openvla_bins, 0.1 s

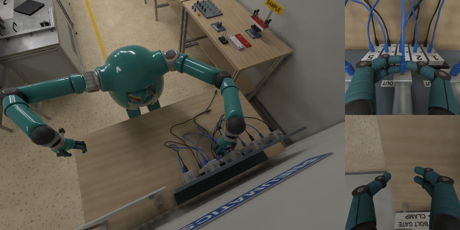R -492 189 793, -2 48 88, 92 -34 20, 50, tips 0 -34 146, 12 33 147, -12 33 147. L 259 182 798, 5 60 80, 93 -31 18, 6, tips 0 13 129, 12 -9 130, -12 -11 131. Base. Camera 974, 2 -47 -88

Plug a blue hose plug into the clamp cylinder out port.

128 128 128 128 128 128 102 128 128 128 128 128 128 128 128 128 129 130 127 128 128 128 0 128 128 128 128 128 128 128 128 128 128 128 128
